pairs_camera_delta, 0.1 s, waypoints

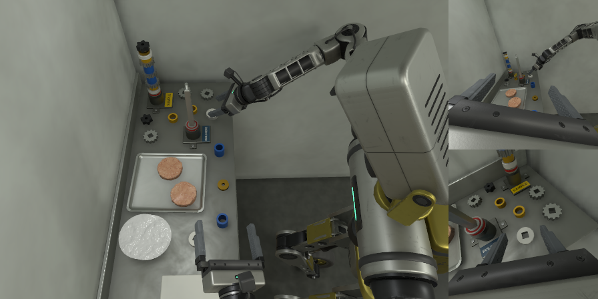R -29 -151 1142, -68 18 71, 33 -79 52, 68. L 4 166 686, -14 -79 60, 91 14 40, 110. Base. Camera 930, 0 -55 -84

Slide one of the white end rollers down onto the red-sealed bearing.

R: position x=-10 y=+15 z=+31 rotation rx=+0.0 ry=+0.0 rz=-0.1 grip=+1 | L: position x=+0 y=+0 z=+0 | base forward=+1 left=+0 turn_left=+0.0
